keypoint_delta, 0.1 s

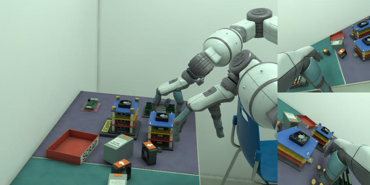R 148 629 1399, -5 100 0, -99 -5 12, 44, tips 21 14 153, 21 103 155, 8 54 92. L 215 516 1006, 0 100 0, 99 0 15, 119, tips 22 14 152, 30 -130 154, 6 -130 154. Camera 695, 2 36 93, 100 -5 0

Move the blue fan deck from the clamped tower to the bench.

R500476500515501498485500502t500489500i500511500m500501500 L500500500
